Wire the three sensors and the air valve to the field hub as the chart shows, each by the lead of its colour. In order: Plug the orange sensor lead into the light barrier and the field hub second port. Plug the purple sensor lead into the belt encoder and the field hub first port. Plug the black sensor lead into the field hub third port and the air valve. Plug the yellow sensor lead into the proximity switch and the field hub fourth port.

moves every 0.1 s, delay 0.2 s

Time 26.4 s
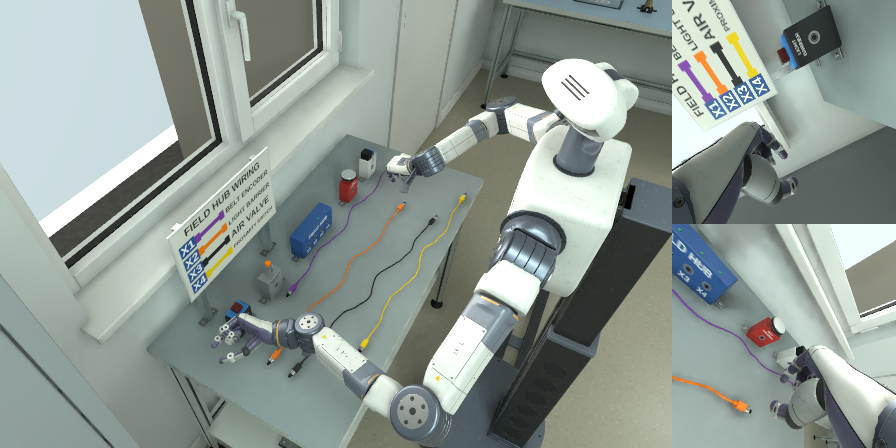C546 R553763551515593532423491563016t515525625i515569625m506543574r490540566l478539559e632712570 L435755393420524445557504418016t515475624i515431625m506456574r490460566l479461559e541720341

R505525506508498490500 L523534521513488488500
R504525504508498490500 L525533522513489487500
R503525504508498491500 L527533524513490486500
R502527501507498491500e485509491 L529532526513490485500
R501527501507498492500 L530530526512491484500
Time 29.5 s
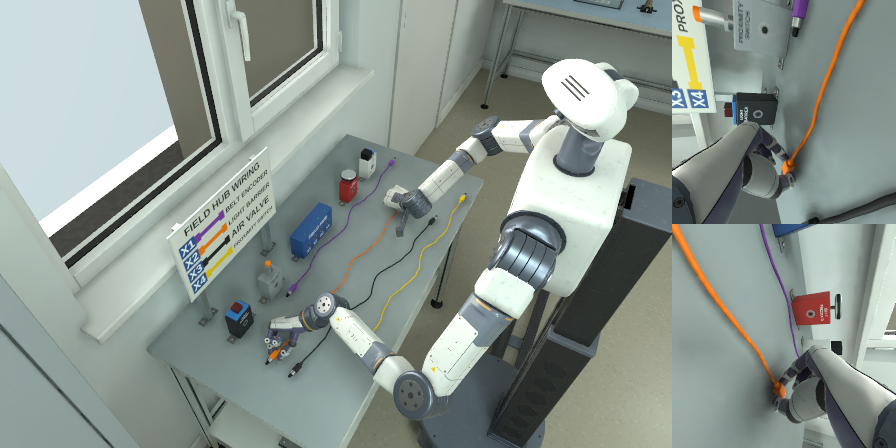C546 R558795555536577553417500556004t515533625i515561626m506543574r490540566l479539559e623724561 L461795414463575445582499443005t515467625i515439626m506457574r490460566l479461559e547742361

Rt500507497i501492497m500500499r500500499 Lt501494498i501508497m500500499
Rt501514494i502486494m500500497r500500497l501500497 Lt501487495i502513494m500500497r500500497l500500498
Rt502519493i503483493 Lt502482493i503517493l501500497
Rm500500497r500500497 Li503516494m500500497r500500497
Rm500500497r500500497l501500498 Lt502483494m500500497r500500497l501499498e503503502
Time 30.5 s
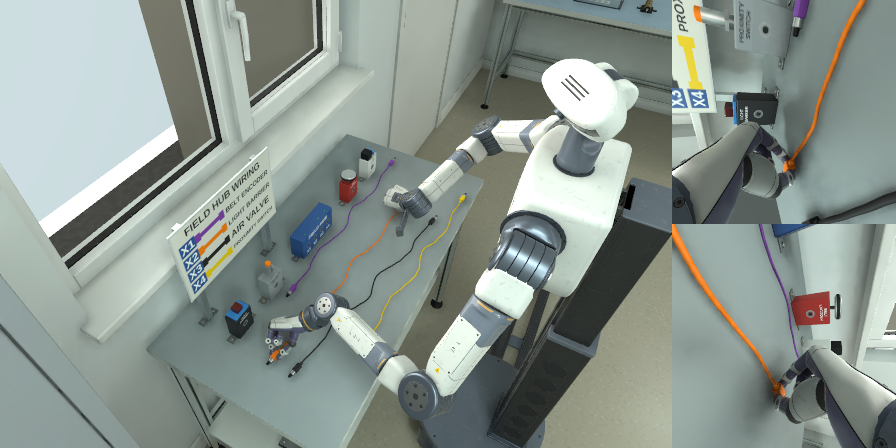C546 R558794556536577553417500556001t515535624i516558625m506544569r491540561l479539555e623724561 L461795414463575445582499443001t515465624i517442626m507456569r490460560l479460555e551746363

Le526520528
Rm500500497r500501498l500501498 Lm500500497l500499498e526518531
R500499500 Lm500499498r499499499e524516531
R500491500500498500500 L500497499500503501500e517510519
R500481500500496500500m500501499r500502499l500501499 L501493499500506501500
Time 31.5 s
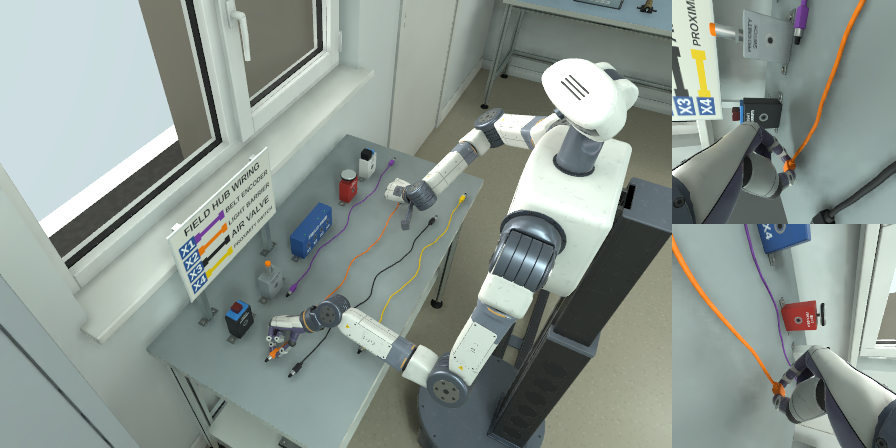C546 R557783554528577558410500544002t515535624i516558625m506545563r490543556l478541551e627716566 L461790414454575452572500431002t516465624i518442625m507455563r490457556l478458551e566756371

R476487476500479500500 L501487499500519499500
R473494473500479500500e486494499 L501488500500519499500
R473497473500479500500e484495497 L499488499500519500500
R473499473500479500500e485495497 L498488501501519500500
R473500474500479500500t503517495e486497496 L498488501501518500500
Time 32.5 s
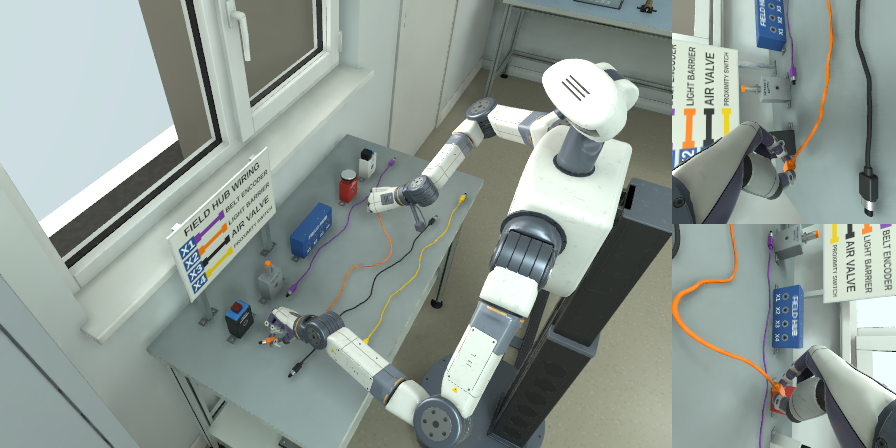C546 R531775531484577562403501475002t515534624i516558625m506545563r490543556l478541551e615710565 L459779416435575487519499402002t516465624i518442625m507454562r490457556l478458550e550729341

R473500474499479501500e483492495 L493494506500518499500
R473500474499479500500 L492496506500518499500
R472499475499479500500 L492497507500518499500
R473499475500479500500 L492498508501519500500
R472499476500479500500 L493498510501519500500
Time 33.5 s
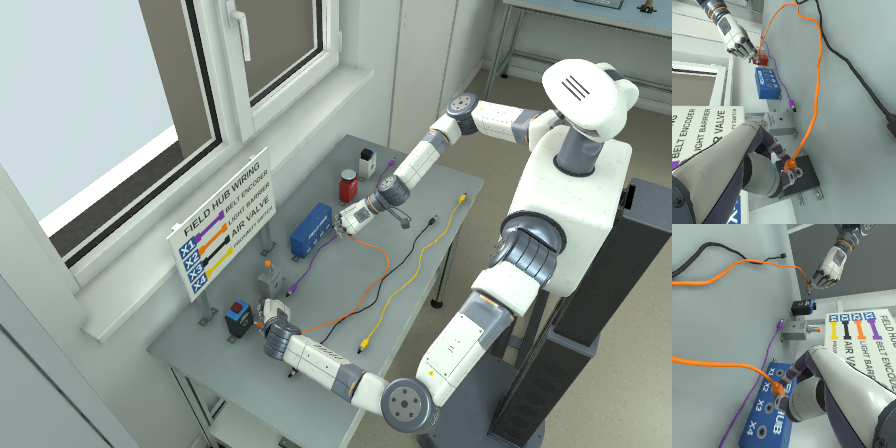C546 R502775506448577538441501419002t515534624i516558625m506545563r490543556l478541551e595699557 L452775425439575527458500409002t517465624i518442625m507454562r490457556l478458550e535722348

R495500502500497500500 L499499502
R500500500500499500500
hold
R500500500
hold
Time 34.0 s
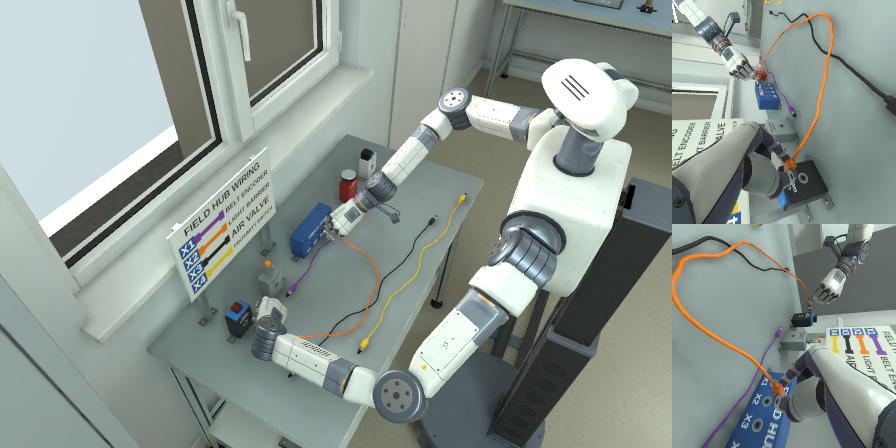C546 R497775506445577532450500413002t515534624i516558625m506545563r490543556l478541551e591695555 L451775427442574533450500413002t517465624i518442625m507454562r490457556l478458550e533723351

hold
R499506501 L500506500500499500500
R498512501500501500500 L499512500500499501500
R497519501499502499500 L499519500501498501500
R495522501 L497521500501498501500
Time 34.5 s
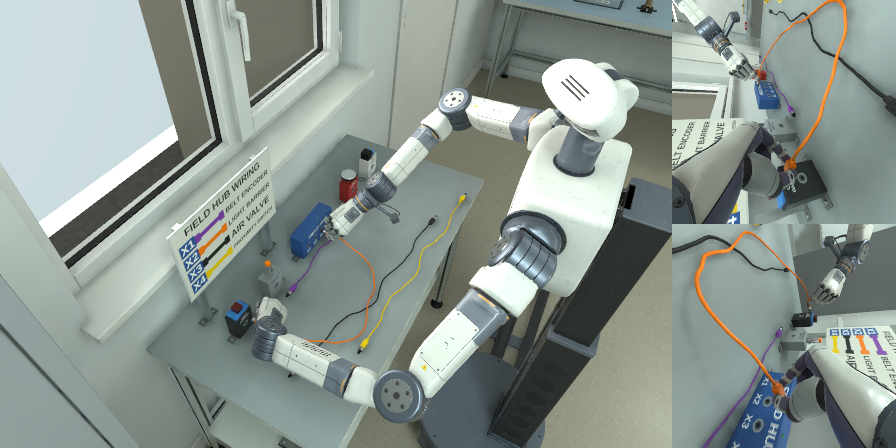C546 R497777507445577532450500413002t515534624i516558625m506545563r490543556l478541551e591697555 L451777427442574533451500413002t517465624i518442625m507454562r490457556l478458550e533724351

R494520502499501499500 L497520501
R494515502 L496515503500499501500
R494508503 L495508503
R495505503 L495504503
R496502503 L495501502
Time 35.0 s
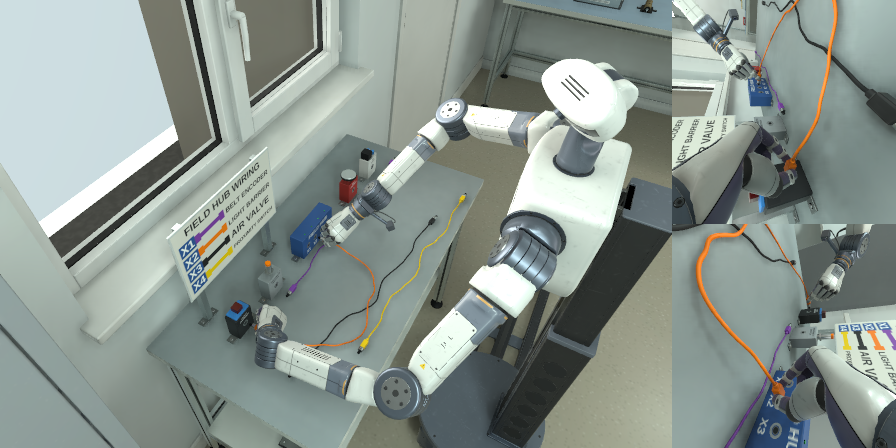C546 R494785508446578532449500414002t515534624i516558625m506545563r490543556l478541551e590703551 L450785427440573532453500412002t517465624i518442625m507454562r490457556l478458550e534728356

R497501502 L496500502
R497500502 L497500502
R496499502 L497500502
R496499502 L497500502
R497500501 L496499502
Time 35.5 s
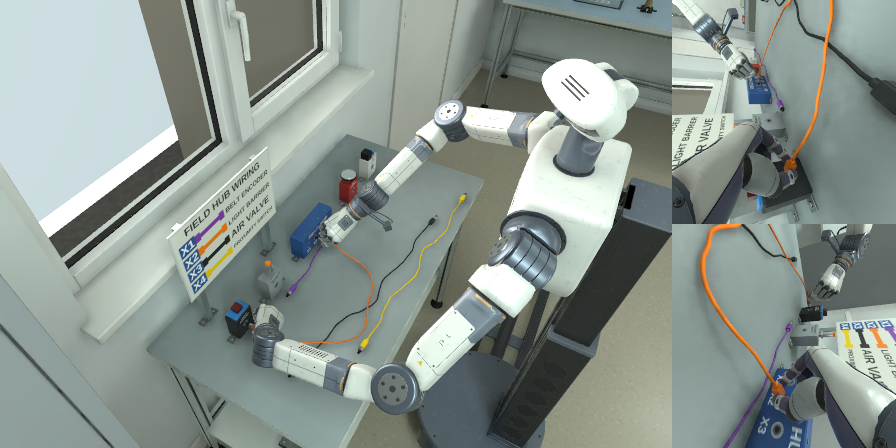C546 R492786509446578532449500414002t515534624i516558625m506545563r490543556l478541551e588702550 L448786428440573532453500412002t517465624i518442625m507454562r490457556l478458550e533729358

R497500502 L497500502
R497500503 L497500502
R496500503 L497501501
R496501504 L496501501
hold
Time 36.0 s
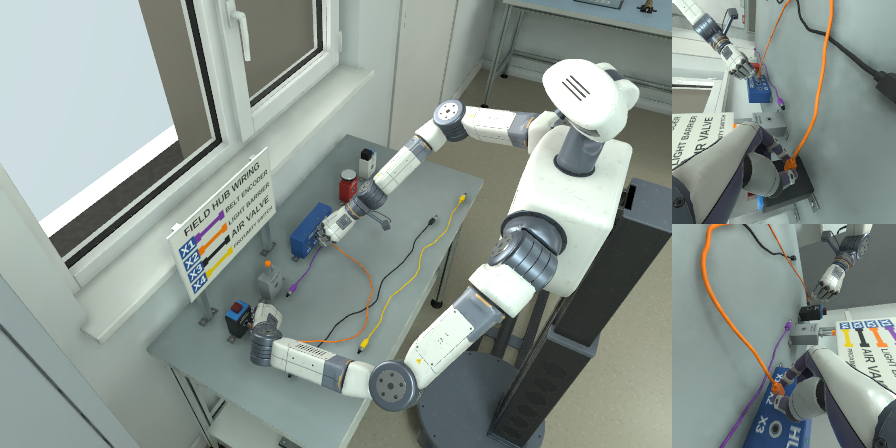C546 R492786509446578532449500414002t516534624i516558625m506545563r490543556l478541551e587702549 L446786429440573532453500412002t518465624i518442625m507454562r490457556l478458550e532729360

hold
Lt501483494
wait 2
R496500505t502526489i504477490r499500500l500500501 L495501502t502475489i503524489m500501501l500500501
R494501506t503530486i506473487 L493501503t502471486i504528486
R493501507t503531486i505472486 L492500503t502470486i504529486
R493502508i505471485 L491500502t502471487i506529486
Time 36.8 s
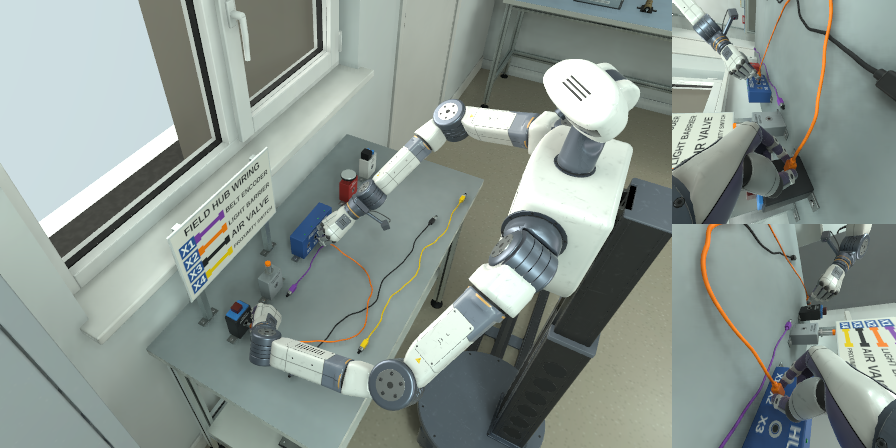C546 R491786509446578532449500414001t517535624i517558625m506545563r490543556l478542551e587701549 L446786429440573532452500412001t518465624i516442625m507455563r490457556l478458551e531729361

R492501509t502530486l501500500 L490501503m500499499l501500500
R491501510 L489501504
R490502511 L487501504
R489503512 L486501504
Lt500472487
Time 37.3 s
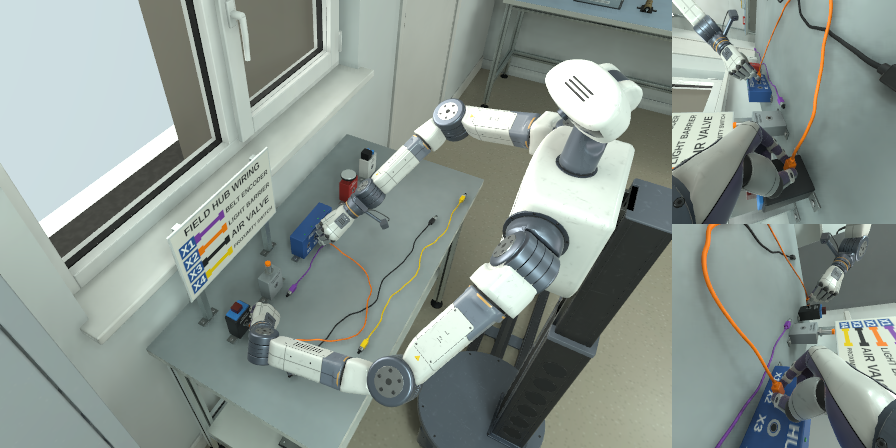C546 R490785510446578531450499414001t517536624i516558625m506545563r490543556l478542551e586700548 L445786430441574532452500412001t519464624i516442625m507455562r490457556l478458551e530729363

hold
hold
R495502506 L494501502
R498501503 L498501501t498472487i506530485
R501501500t500530486 L501501499
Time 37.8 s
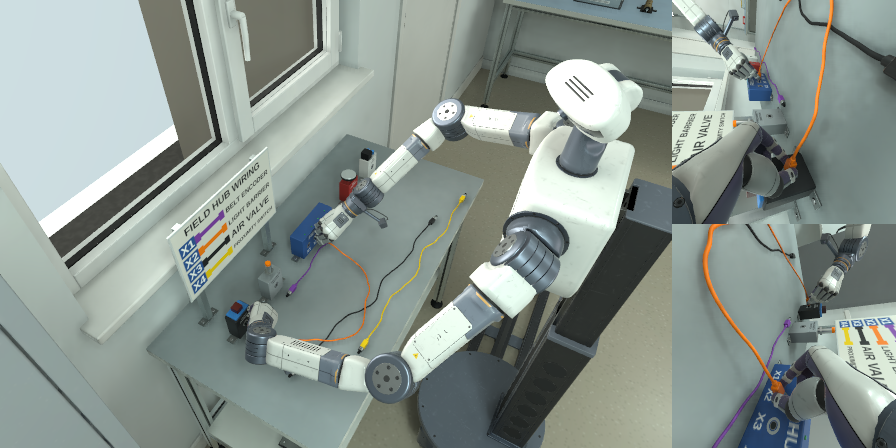C546 R489786511446578531450499414001t518536624i516558625m506545563r490543556l478542551e585700547 L444786430441574533452500412001t520464624i516442625m507455562r490457556l478458551e529729364

R503501498 L504501499
R503501498 L504500499
L503500499500500500500
hold
hold
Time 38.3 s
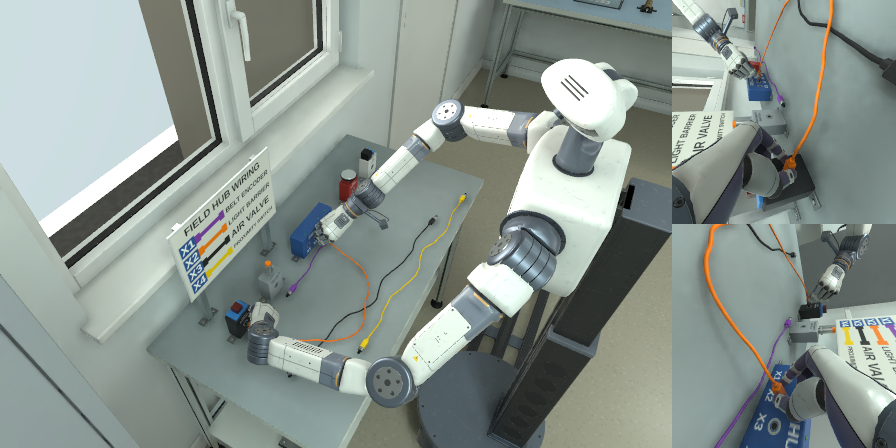C546 R490786510446578532449500414001t515536624i516558625m506545563r490543556l478542551e587701549 L445786430440573532453500412001t517464624i516442625m507455562r490457556l478458551e531729361

R501500500t502523491i504477490 L501500500t499478491i504524489
R500500501t500508498i501492498 L500500500t499492498i501508498
Rt500499500i500501500 L500500500t500501500i499499500
Rt500497500i499503500 Lt500503500i499497500
R499500500t500495499i499505499 Lt500505499i499496499
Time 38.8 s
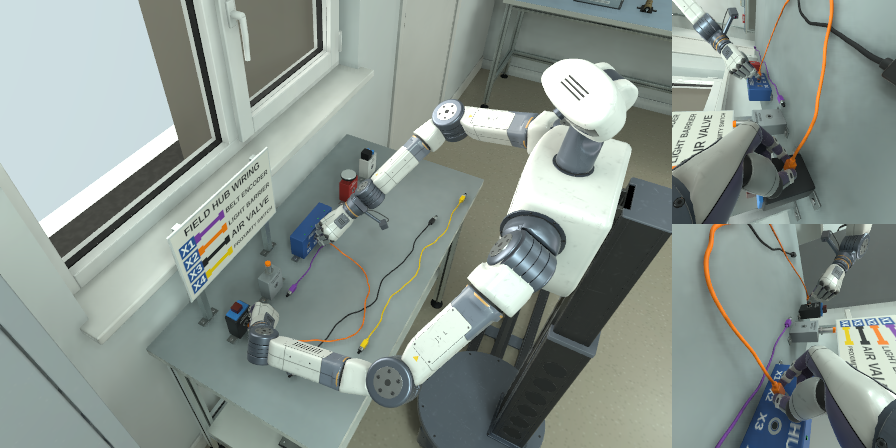C546 R490786510446578532449500414002t515535624i516559626m506545563r490543556l478542551e587701549 L445786430440573532453500412002t517465624i517441626m507455562r490457556l478458551e531729362

R500497500t500494499i499506499m500498503r500500503l500499501 L500498500t499506500i499494499m500501505r500502504l501502502
R506488497t500495500i499504500m500497505r500499504l501498505 L504490497500499500500t498505500i499496500m500502507r500501503l500501503
R514478496500501500500t500498500m500500506r500498507l500499504 L509483495500497500500m500503506r500502507l501502505e506490477
R524471504499505500500t500500501m500500504l500499503 L514479496499491501500t499500500m500501505r500500504l500501503
R532469518498511499500t500497501i500503500r500500503l500500502 L517479500499485501500t499503500i500497500m500500505r500501503
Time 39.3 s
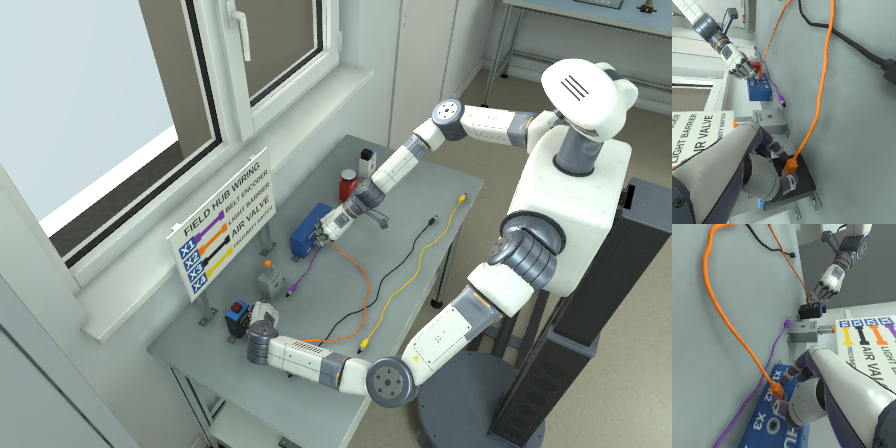C546 R491785510446578532449500414011t515528624i515565625m506543566r490542558l478540553e587700549 L445785430440573532453500412011t516471624i515434625m507456566r490458558l479459553e531729361

R534479535498516499500m500500502r500500502 L518482508500481502500m499499504r500500502l500500502
R532490546497519499500t500497500m500500502r500500502l501500502e541503528 L518486514500481502500
R528500550497519499500m500500502e538506522 L518491519500482502500m500499502r500500502
R525501549497519499500m500500502r500500502l500500502e535505518 L516494522500483501500r500500502l500500502
R525502548498519499500m500500502r500499501e536506516 L515498524501482501500m500500501
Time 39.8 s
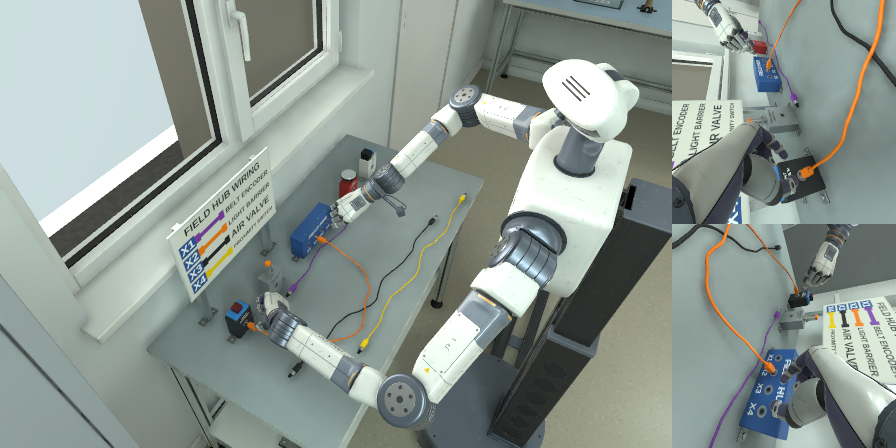C546 R506773523455580540431498428016t515525625i515569626m507543571r490541565l478540557e606698565 L453775431432572514477497403016t515475624i515431626m506457573r490459564l478460557e535720346

R526502550498519499500m500500502l500500501e534504514 L513500524500481502500r500501501
R528502552497520499500e534502513 L511501524500480502500
R528502554497520499500m500501502e532500511 L511501524499480502500l501501501
R528502554497520499500l501499501e532499510 L511503525499479502500
R527501555497520499500e529497508 L511503525499479502500
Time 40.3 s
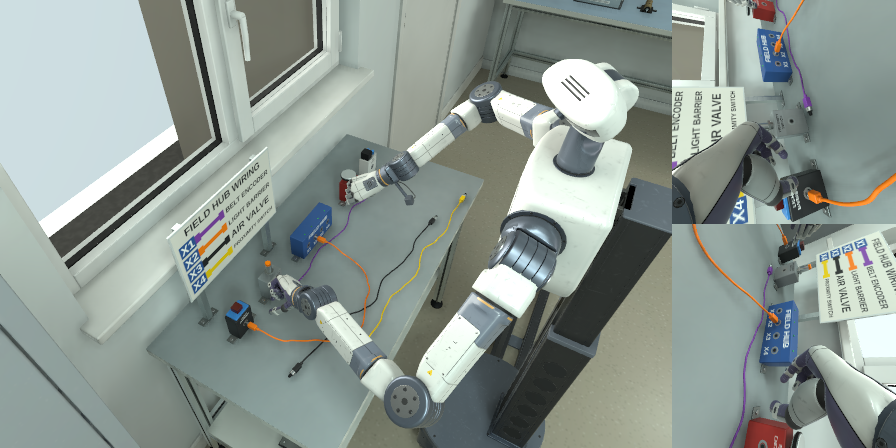C546 R520774548471583548411496454016t515525624i515569626m507543573r490540566l478540559e623700572 L460774442429570493507498400016t515475624i515431626m506457574r490460566l478460559e543737357

R527501554497521499500e527496507 L511503525499479502500
R528502554497521499500e526495506 L511502525499480502500
R528502553497520499500 L511504525499480502500
R528502555498520499500 L511505526499480502500
R527501555498520499500 L510506526499480502500
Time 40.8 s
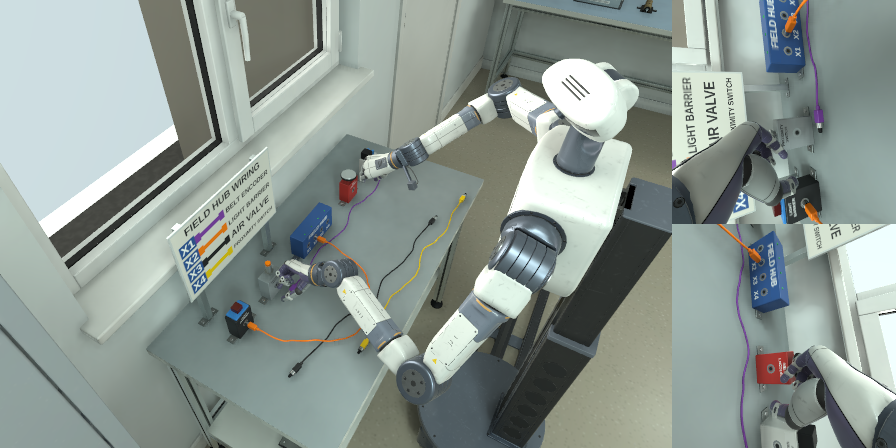C546 R534775574489586550401495486017t515525624i515569626m507544575r490540566l479539560e636698575 L465775453434568469540498408016t515475624i515431626m506457574r490460566l479461560e552753381

R527501555497521499500 L510508526499480501500e509507551
R527502554497521499500 L508512524499480501500e501500544
R527502555497521499500 L506516522499480502500e494495539
R524510552497520499500 L502519517498480502500e490492535
R520521550497520499500 L499522513499481502500e487489533
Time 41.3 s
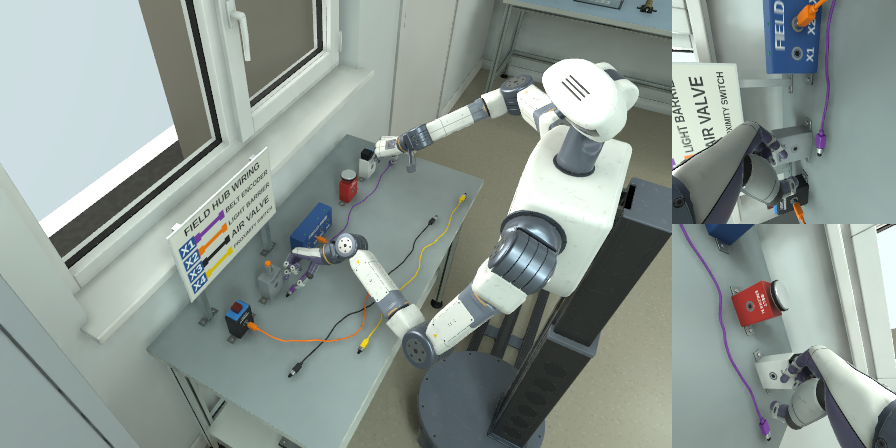C546 R548776601507588547402497521017t515525624i515569626m507544575r490540566l479539560e643696576 L471779464446567449568499427016t515475624i515431626m506457574r490460566l479461560e555755403

R512530536498518499500 L497522508499483501500e490490528
R502532520499514500500 L496518504500486501500e494491524
R497524506500509500500 L498511501500491501500
R497511501500504500500 L499505500
hold
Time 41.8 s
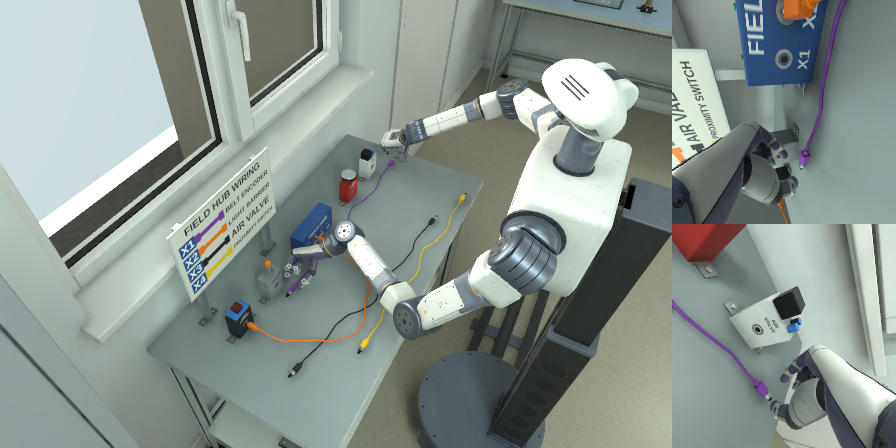C546 R555788618521590539412500548017t515525624i515569626m507544575r490540566l479539560e637702574 L470789468461564434586500449016t515475624i515431626m506457574r490460566l479461560e551751416

hold
hold
hold
hold
hold
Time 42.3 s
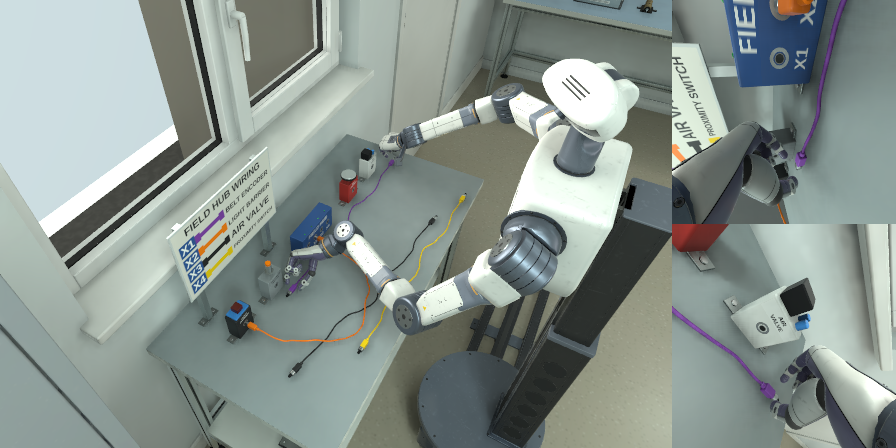C546 R555789618522590538413500550017t515525624i515569626m507544575r490540566l479539560e636703574 L470789468462564434587500450016t515475624i515431626m506457574r490460566l479461560e551751417

L499500500
hold
hold
L500500500
hold
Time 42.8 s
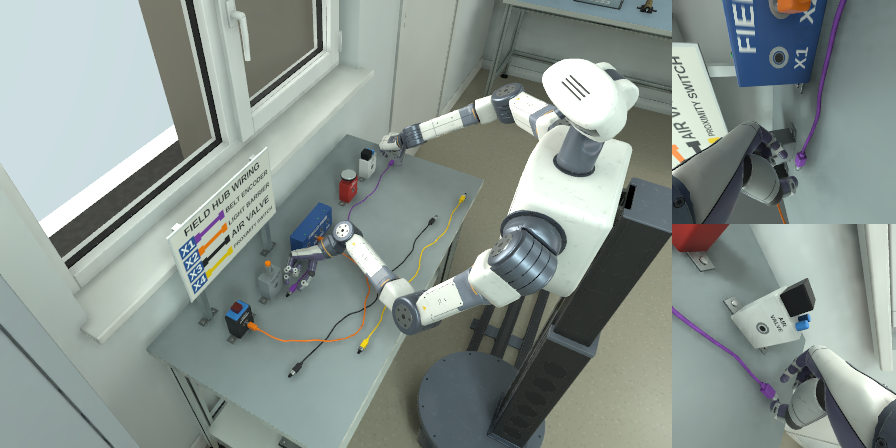C546 R555789618522590538413500550017t515525624i515569626m507544575r490540566l479539560e636703574 L470790468462564434587500450016t515475624i515431626m506457574r490460566l479461560e551751417

R500501499501500499500t500501500i500499500 L500501500501500499500i500502499
R500504498505500497500t501506499i501494499m500500499l500501499 L499505501503501498500t501495499i501506498m500500499l500500499
R500508497508499495500t500502500i500498500l500501500 L497508503505501497500t500499500i500502500m500499500
R499512497511499494500t501507499i501493499r500501499l500500499 L497510502505501497500t500495499i500505499m500500499
R500513498510500494500t500503500i500497500r500501500l500500501 L498510501504501497500t499498501i499501501m500500501
R500511498507500496500i500496500m499500501 L500508500t500498501i500502501
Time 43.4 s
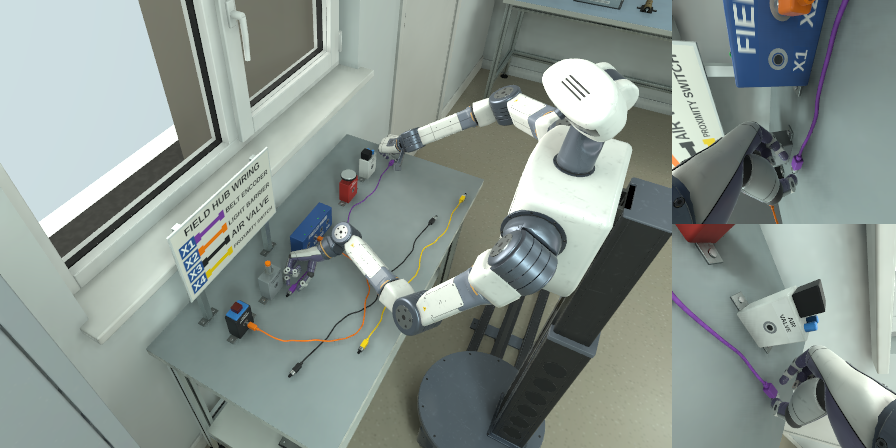C546 R555791618526585546413500549011t515529624i516565625m507544574r490540566l479539559e633705572 L469792469463569437586500450012t515472624i516434625m506456574r490460566l479461559e551751417

R501506501t499502501i499497501r500500501 L500505500t500498501i500501501l500500501
Ri500497500 L500503500501500500500t500496500i500504500
R500501500t499503500i500495500 Lt500495500i500506500
Rt500505500i501494500 L500500500t500495500
Rt500502500i500499500 Lt500496500i501505500
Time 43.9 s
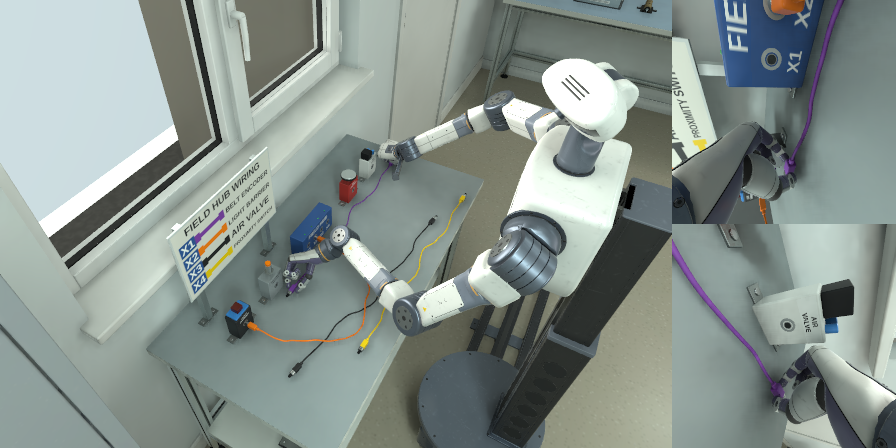C546 R555794618529581551413500549004t515532625i516560626m506544575r490540566l478539560e631708571 L469795469464571439586500449005t515467624i515439626m506456575r490460566l479461560e551751416

Rt501508498i501493498m500500499r500500499l501500499 Lt501496499i501505499m500500499l500500499
Rt502514495i502487495m501500497r500500497l501500497 Lt501490496i502511496m500500497r500499498l500499498
Rt502518493i503483493 Lt502484494i503517493r500500497l501500497
Rm500500497r500500497l501500497 Lt502483494m500500497r500500497l501499497
Rt502518494i503482493m500500497r500500497l501500497 Lt501482494i502516494m500500497r500500497
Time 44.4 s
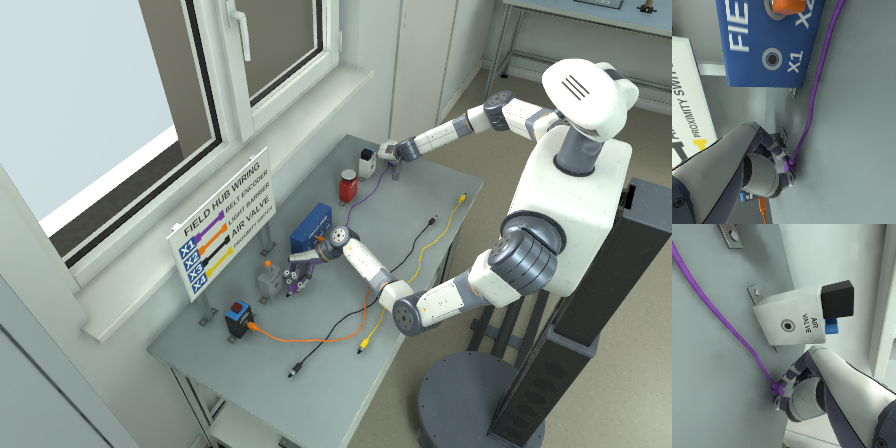C546 R555794617529581551413500549001t515535624i516558626m507544572r490540564l479539558e631708571 L469795469464571439586500449002t515466624i516442625m506456572r490460564l479461558e551751416

Rm500500497 L501500500i502516494m500500497r500500497l501500498
Rm500500497r500500497l500500498 Lt502482494m500500497r500500497l500500498
Rm500500497r500500497l500500498 Lm500500497r500500497l500500498
hold
Rm500500497r500501497l500501498 Lt502483494m500500497r500499497l500499498
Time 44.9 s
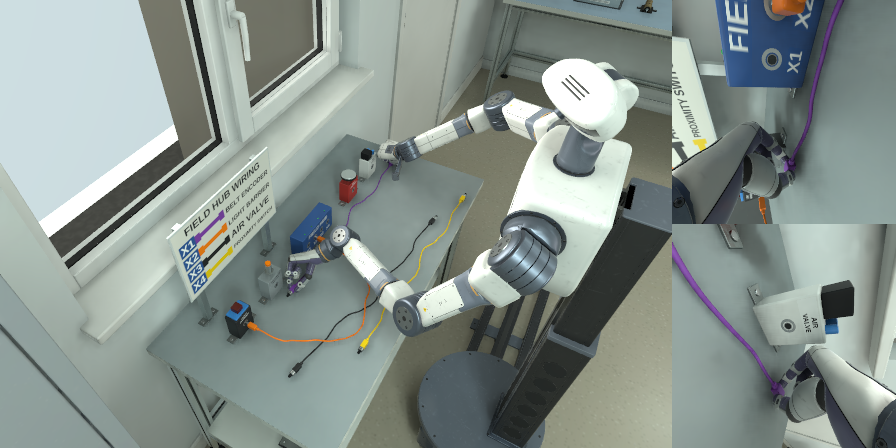C546 R555794617529581551413500549001t515535624i516558626m506544568r490540560l479540554e631708571 L470795469464571439586500449001t515465624i516442625m506456568r491460560l479460554e552751416

hold
R503494498500498500500e505492504 L503495498500502500500m500500497l500499498
R508485496500496500500m500500497r500501499l500501499 L506488496500505500500
R512475493500490500500 L509482494500511500500m500499498r499499499l500499499e498506471
R514470490500484500500 L512478494500516500500e493503460
R513469486500480500500m500501499r499501499l500501499 L514478493499520500500e495503456
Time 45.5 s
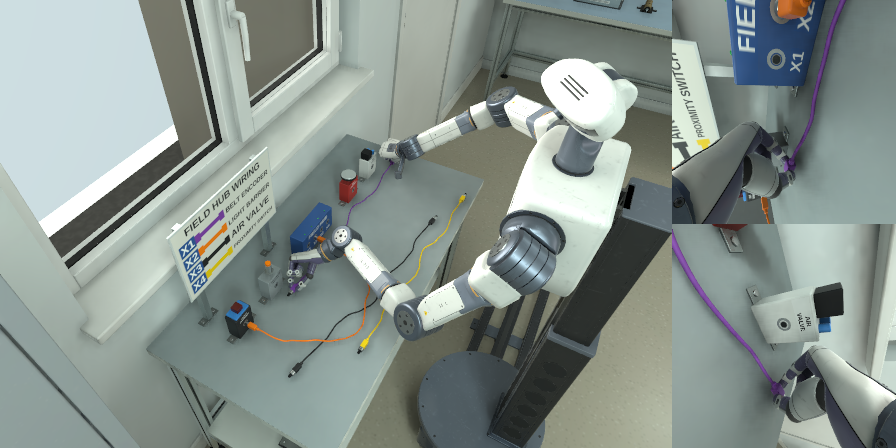C546 R557791617527581552411500546001t515535624i516558626m507544564r490541557l478541552e633705572 L471792469461571441584500445001t515465624i516442625m506456564r491459557l479459552e552752414

R509470481499479500500 L515478495500521500500m500500499r500498499e502504461
R502476476499479500500 L515480498500521500500e504503465
R496482472499479500500 L515480501500521500500
R491488469500479500500 L516482505500521499500
R487493468500478500500 L516485509500521499500
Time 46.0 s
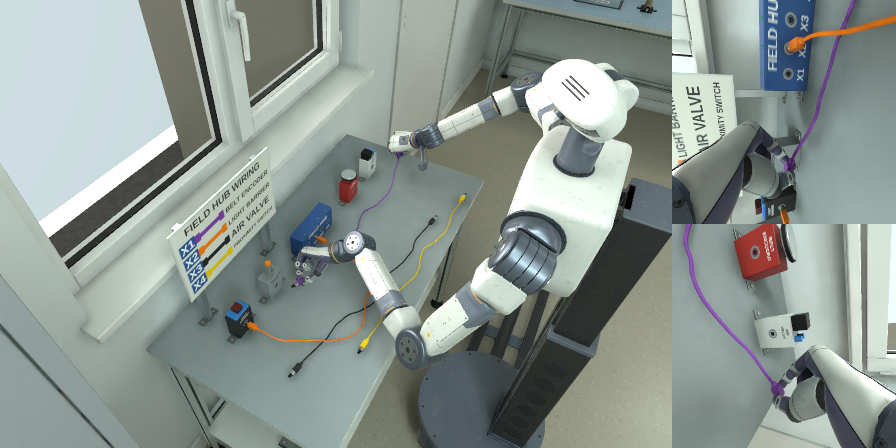C546 R560776607506581559401500511002t515535624i516558626m507545563r490542556l478542551e651694576 L478780467442570459558500419002t515465624i516442625m507455563r490457556l478458551e551754392

R485497468500478500500 L516489513500521500500
R484500469499479500500 L515492515500521500500
R484500470499479500500 L515495518500521500500
R483500469499478500500 L513497519500521499500
R483500469500478500500e488491502 L512499519500521499500
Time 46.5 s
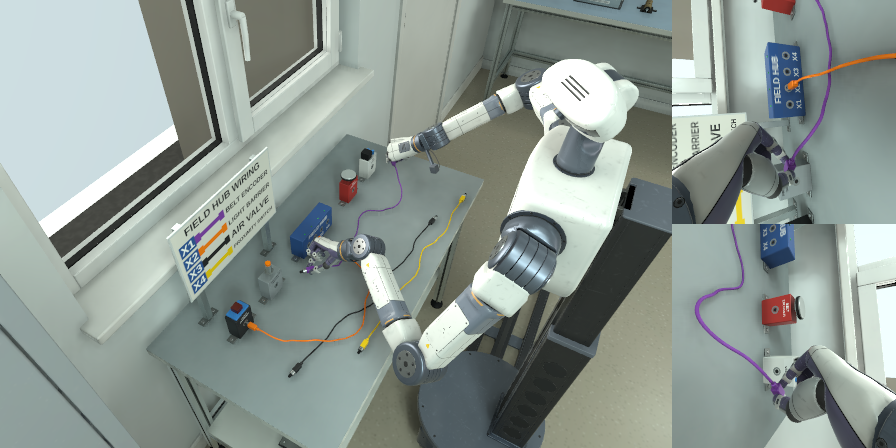C546 R552775591486581557403500475002t515535624i516558626m507545563r490542556l478542551e652692577 L485775474432570481526500404002t515465624i516442625m507455563r490457556l478458551e548751383

R483500469500479500500 L511499520501521500500
R483499470500479500500 L512500520501521500500
R483500470499479500500 L511500520500521500500
R483500470499478500500 L511500520500521499500
R482500470499478500500 L509500521500522499500
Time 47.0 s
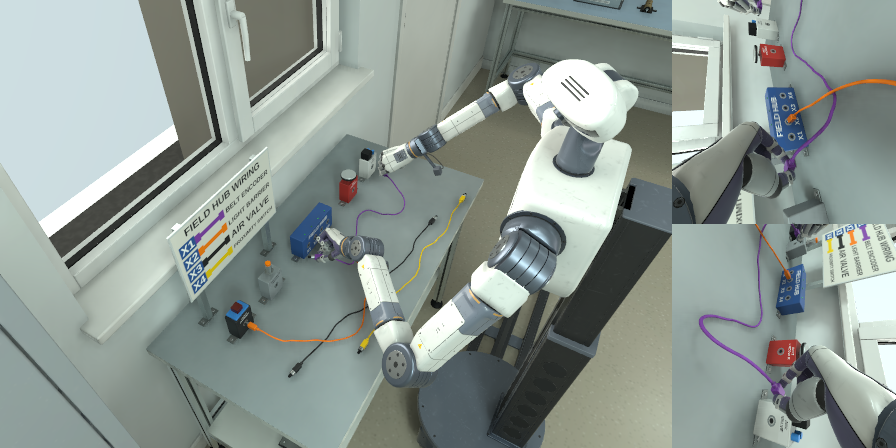C546 R543774576466581549418501443002t515535624i516558626m507545563r490542556l478542551e644687577 L491775485429570506492499400002t515465624i516442625m507455563r490457556l478458551e540745379

R481500472500479500500 L507500521500522499500
R479500474500479500500 L504500521500521500500
R479501483500481500500 L499501518501519500500
R481501493500485500500 L493502513501515499500
R487502500500491500500 L492501506500509499500t503483494
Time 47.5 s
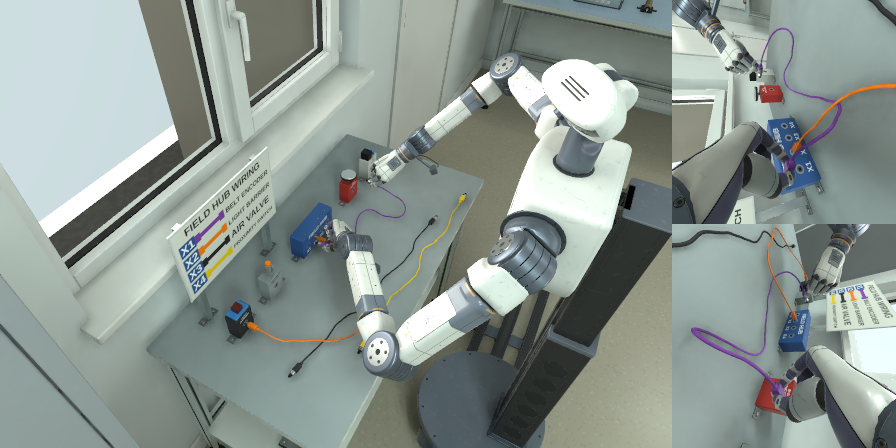C546 R534774563452581535441500419002t515535624i516558626m507545563r490542556l478542551e631680577 L495775495435571527461499408002t515465624i516442625m507455562r490457556l478458551e531738380

R494501501 L496500503
L500500500500502500500
hold
hold
hold
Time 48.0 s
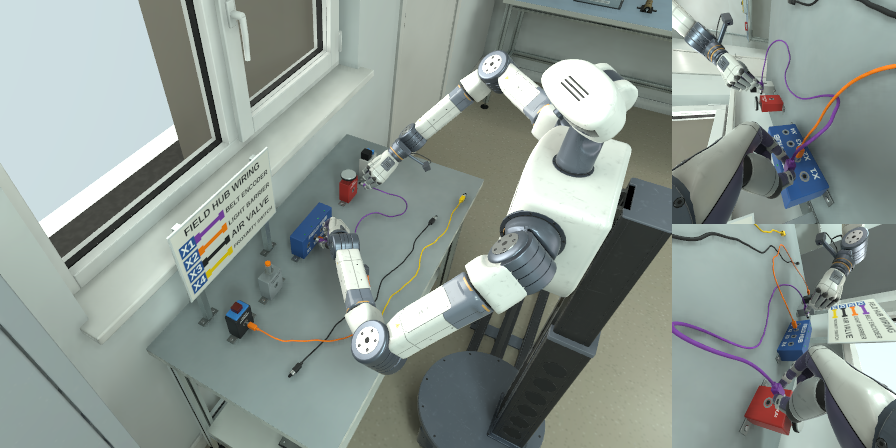C546 R529775563449581530450500413002t515535624i516558626m507545563r490542556l478542551e621677574 L493775498439571535450500413002t515465624i516442625m507455562r490457556l478458551e525731381

hold
hold
hold
hold
hold
R500501500 L500501501
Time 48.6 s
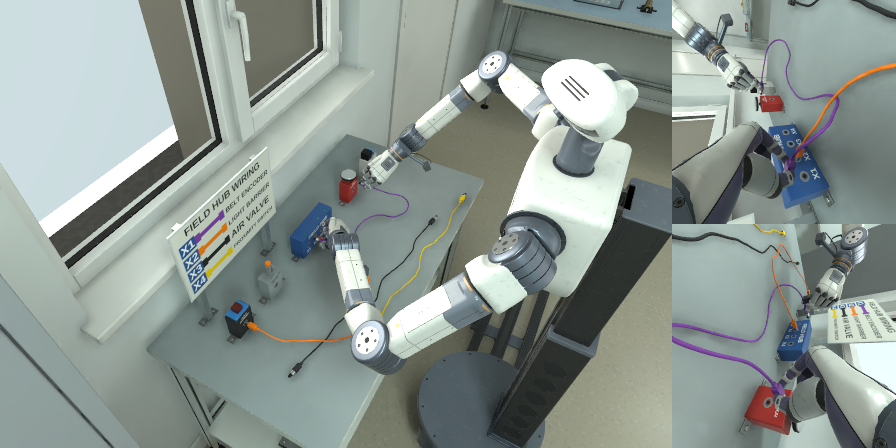C546 R529775563449581530450500413002t514535624i516558626m507545563r490542556l478542551e622677574 L492775498439571535450500413002t515465624i516442625m507455562r490457556l478458551e524731381

R499506500 L499506501
R498512501 L499512501
R497519501 L498519501501500501500
R496521502499500500500 L497522502
R496520502 L496521502501500501500
R495515503 L495515502500500501500
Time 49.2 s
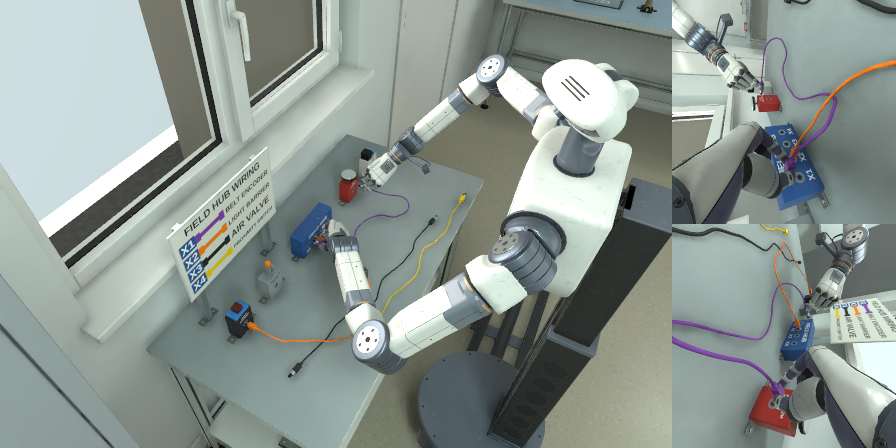C546 R529779563449581530450500413002t514535624i516558626m507545563r490542556l478542551e620681574 L492779498438570536450500413002t515465624i516442625m507455562r490457556l478458551e525732382

R495509503 L495509502
R495504503 L495504503
R495501503 L496501503
R496500502 L497500502
R497500502 L497500502
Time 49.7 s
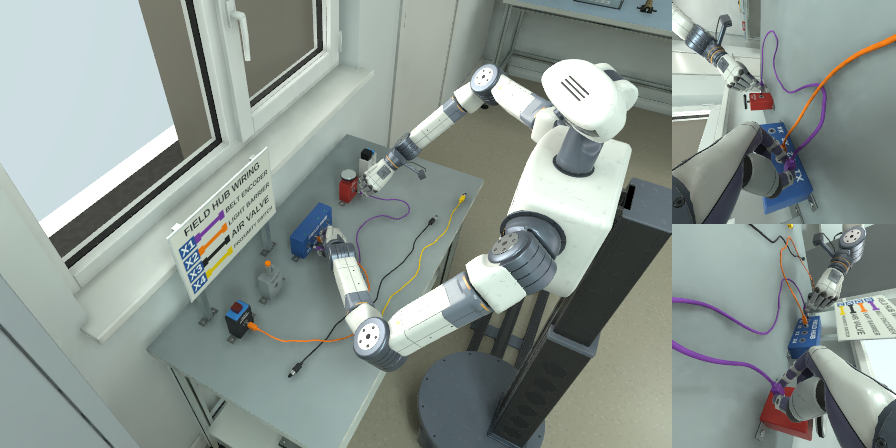C546 R526785564449581529450500413002t514535624i516558626m507545563r490542556l478542551e617686572 L489786499437569536450499413002t515465624i516442625m507455562r490457556l478458551e526733385

R497499502 L496500502
R497499502t503517495r500501500 L496500502
R497500502 L496500502
R497501502 L497500502
R497500502 L497500501
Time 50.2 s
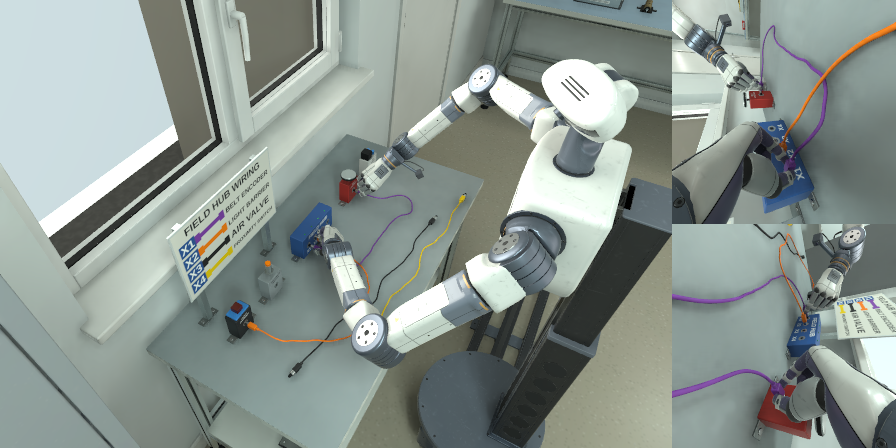C546 R525785565449581529450499413002t515535624i516558626m507545563r490542556l478542551e615686572 L488786500437569536450499413002t515465624i516442625m507455562r490457556l478458551e525732386

R496500503 L496500501
R495500503 L495501502
R496501503
hold
hold
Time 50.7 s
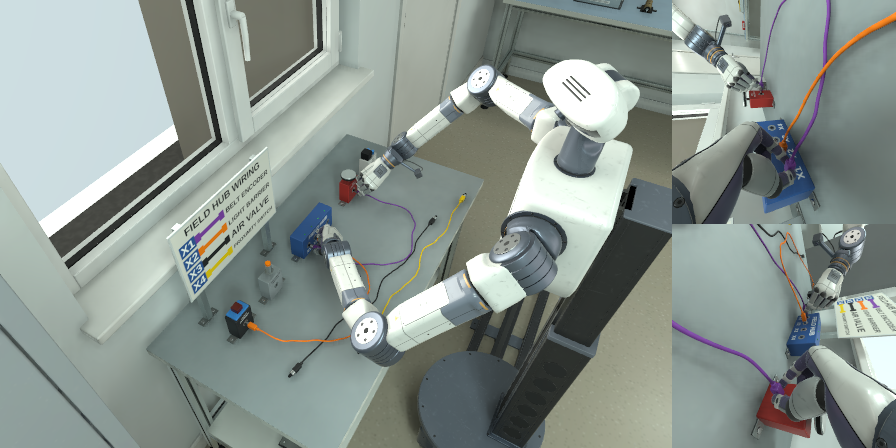C546 R524785566449581529450499413002t516535625i516558625m507545563r490543556l478542551e614686571 L487786501438570536450500414002t516465624i516442625m507455562r490457556l478458551e524732387

R496501504 L494500501
R495501505t502526489i505474488 L492500501t503475490i505524489m500500501
R493501506501500500500t503530487i506470485e497502498 L490500501t503471487i506529486
R492501507t502531486i506470484e497503498 L490501502t503470486i506529485
R491501508e497503498 L489501502
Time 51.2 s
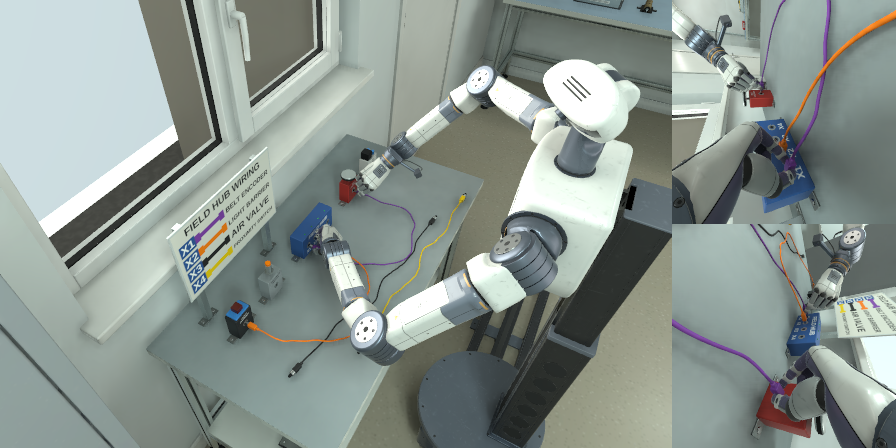C546 R523786566449581529450499413001t516535625i516558625m507545563r490543556l478542551e613687571 L487786501438570536450500414001t517465624i516442625m507455563r490457556l478458551e524731388

R491502509t502530486e496503498 L487502503t502471487m500500499
R490502510e495504498 L486502503
R489501510e496503498 L485501504
R490502509e496502498 L486501503
Re498502499
